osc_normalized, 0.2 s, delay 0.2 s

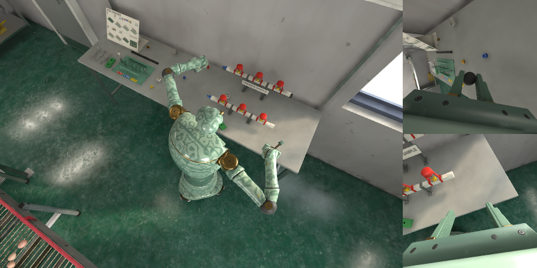R 390 -350 1106, 60 10 -79, 17 -99 0, 72. L 470 604 1080, -7 69 -72, -5 -72 -69, 26. Base. Camera -289 -422 2437, 27 33 -91, 74 -67 -2

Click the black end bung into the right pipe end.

[0.001, -0.002, -0.001, 0.000, 0.000, 0.000, -0.30, 0.000, 0.000, 0.000, 0.000, 0.000, 0.000, 0.67, 0.076, -0.400, -0.056]
